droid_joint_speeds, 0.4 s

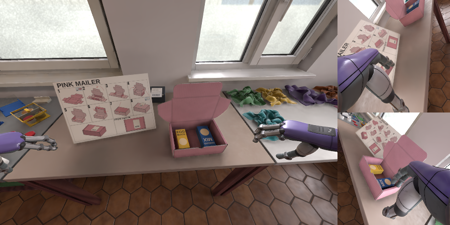R joints 51 107 -44 124 147 -28 -69, 392 -292 982, 16 20 -97, 60 76 26, 60, tips 15 9 125, 24 85 125, 6 85 125, -10 40 66. L joints 81 122 -82 114 145 -36 -86, 297 473 948, 15 7 -99, -74 67 -7, 96, tips 15 12 123, 24 -104 125, 6 -106 125, -10 -40 66. Torso joints 420. Base. Head 6 43. Camera 171 9 1307, 73 7 -68, 10 -100 0

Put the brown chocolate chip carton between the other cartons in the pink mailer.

[0.00, 0.01, 0.00, 0.01, 0.00, 0.01, 0.00, 0.37, 0.000, 0.000, 0.000, 0.000, 0.000, 0.000, 0.000, 0.000, 0.000, 0.000, 0.000, 0.000, 0.01, 0.00, -0.01, -0.01, 0.01, -0.01, -0.01, 0.00, 0.000, 0.000, 0.000, 0.000, 0.000, 0.000, 0.000, 0.000, 0.000, 0.000, 0.000, 0.000, 0.000, -0.011, 0.166, -0.171, 0.00, 0.00]
